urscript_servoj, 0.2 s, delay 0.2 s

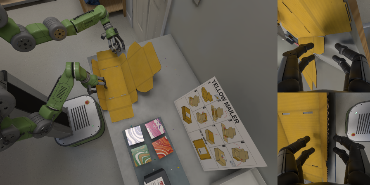R joints -36 -35 46 104 35 -127 -98, 364 -47 37, 28 -2 -96, -96 8 -28, 59, tips 18 -42 147, 18 32 147, -18 34 147, -18 -34 147. L joints 21 5 57 23 90 -115 -107, 574 179 50, 17 -77 -61, 61 57 -54, 52, tips 19 36 146, 18 -33 146, -18 -33 146, -18 33 146. Torso joints 694. Base. Camera 447 -481 885, 16 34 -93, 93 -36 3
servoj([-0.6243, -0.6120, 0.8030, 1.8103, 0.6122, -2.2243, -1.7044]) # right
rq_move(136) # right
set_thumb([0.018, -0.042, 0.147]) # right
set_index([0.018, 0.032, 0.147]) # right
set_middle([-0.018, 0.034, 0.147]) # right
set_ring([-0.018, -0.034, 0.147]) # right
servoj([0.3703, 0.0922, 0.9918, 0.4076, 1.5662, -2.0099, -1.8702]) # left
rq_move(149) # left
set_thumb([0.019, 0.036, 0.146]) # left
set_index([0.018, -0.033, 0.146]) # left
set_middle([-0.018, -0.033, 0.146]) # left
set_ring([-0.018, 0.033, 0.146]) # left
set_torso([0.694])
set_base([0.000, 0.000, 0.0000])

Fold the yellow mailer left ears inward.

servoj([-0.6237, -0.6120, 0.8014, 1.8109, 0.6106, -2.2216, -1.7064]) # right
rq_move(204) # right
set_thumb([0.018, -0.024, 0.147]) # right
set_index([0.018, 0.017, 0.147]) # right
set_middle([-0.018, 0.017, 0.147]) # right
set_ring([-0.018, -0.017, 0.147]) # right
servoj([0.3691, 0.0849, 0.9953, 0.4122, 1.5624, -2.0063, -1.8705]) # left
rq_move(147) # left
set_thumb([0.019, 0.035, 0.147]) # left
set_index([0.018, -0.035, 0.147]) # left
set_middle([-0.018, -0.035, 0.147]) # left
set_ring([-0.018, 0.035, 0.147]) # left
set_base([0.000, 0.000, -0.0003])
